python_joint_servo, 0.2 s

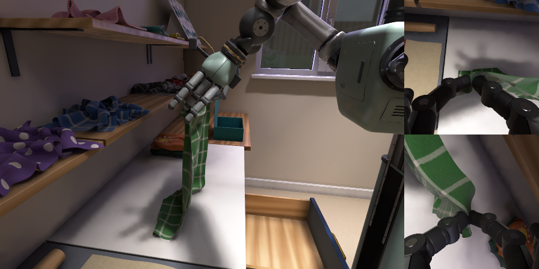R joints 133 21 -118 118 -52 -8 -150, 577 -15 1125, 58 21 -78, 77 -46 45, 0, tips 0 -11 142, 23 89 140, 0 1 145, -23 78 145. L joints 134 48 -117 126 -69 -11 -105, 581 222 1148, 64 0 -77, 1 -100 0, 0, tips 0 10 145, 23 -77 146, 0 -7 147, -23 -78 145. Torso joints 745. Base. Camera 445 797 1268, 16 -93 -32, -98 -18 2
right.servo_j([2.316, 0.366, -2.062, 2.058, -0.906, -0.132, -2.612])
right.gripper.move(0.000)
right.move_thumb(0.000, -0.011, 0.142)
right.move_index(0.023, 0.089, 0.140)
right.move_middle(0.000, 0.001, 0.145)
right.move_ring(-0.023, 0.078, 0.145)
left.servo_j([2.340, 0.835, -2.033, 2.194, -1.210, -0.194, -1.825])
left.gripper.move(0.000)
left.move_thumb(0.000, 0.010, 0.145)
left.move_index(0.023, -0.077, 0.146)
left.move_middle(0.000, -0.007, 0.147)
left.move_ring(-0.023, -0.078, 0.145)
torso.move(0.745)
base.move(0.000, 0.000, 0.000)

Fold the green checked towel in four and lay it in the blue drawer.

right.servo_j([2.302, 0.356, -2.058, 2.099, -0.922, -0.136, -2.562])
right.move_thumb(0.000, 0.014, 0.127)
right.move_index(0.023, 0.090, 0.140)
right.move_middle(0.000, -0.039, 0.109)
right.move_ring(-0.023, 0.078, 0.144)
left.servo_j([2.329, 0.845, -2.034, 2.235, -1.227, -0.173, -1.793])
left.move_thumb(0.000, -0.006, 0.137)
left.move_middle(0.000, 0.020, 0.132)
